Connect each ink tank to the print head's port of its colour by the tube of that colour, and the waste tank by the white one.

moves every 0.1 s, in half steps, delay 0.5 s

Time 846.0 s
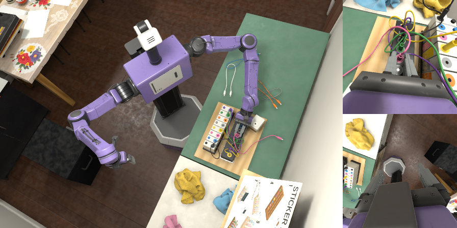C567 R386820317500600500402500483094e331799370 L532898370466562429410500544021e552841490

L520454542
L516462535
L510474523
hold
hold
hold
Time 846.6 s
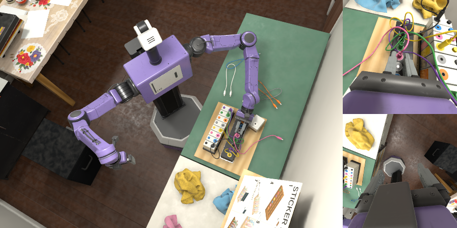C567 R386820317500600500402500483094e331799370 L534892375466562429410500543021e552838496

hold
hold
hold
hold
L500472500500500500503
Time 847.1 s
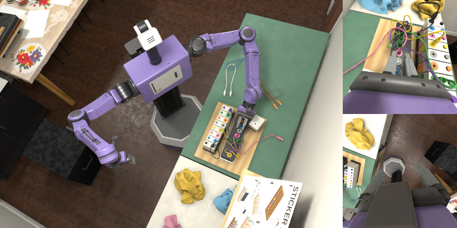C567 R386820317500600500402500483094e331799370 L535889378466562429410500544021e551836499

L500440500
L500402500
L500378500
L500376500
L500390500
L500424500
hold
L500482500
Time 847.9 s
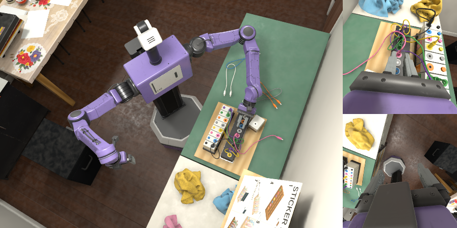C567 R386820317500600500402500483094e331799370 L535878378466562429410500543021e551834500

L500494500
hold
hold
hold
hold
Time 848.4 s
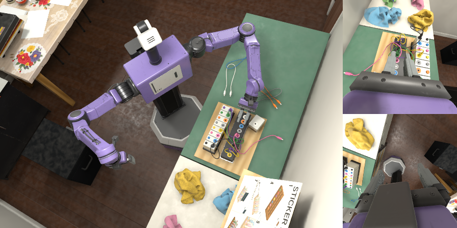C567 R386820317500600500402500483094e331799370 L535864378466562429410500544024e551831501

L501500499
L509500495497498497500
L523502484495492491500
L544502471491486484500
L564502455485480475500
L585496441480476469500
L599488428472474461500
L610474418465474453500
